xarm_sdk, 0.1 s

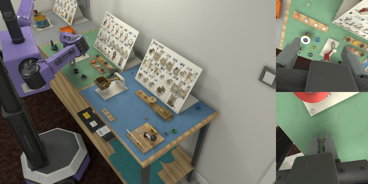R 327 188 40, 1 0 -100, 100 -7 0, 16. L 541 466 330, 0 0 -100, 42 -91 0, 94. Base. Camera 105 -1289 1043, 34 66 -67, 89 -45 0
right.set_servo_cartesian([327.1, 187.6, 39.8, 179.7, -0.3, 85.9])
right.set_gripper_position(142)
left.set_servo_cartesian([541.4, 466.1, 329.9, 179.9, -0.3, 24.7])
left.set_gripper_position(850)
base.move(0.0, 0.0, 0.0)

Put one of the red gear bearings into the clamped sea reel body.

right.set_servo_cartesian([345.2, 126.0, 69.8, 179.9, 0.2, 88.4])
right.set_gripper_position(0)
left.set_servo_cartesian([541.6, 465.2, 330.2, 180.0, -0.3, 24.7])
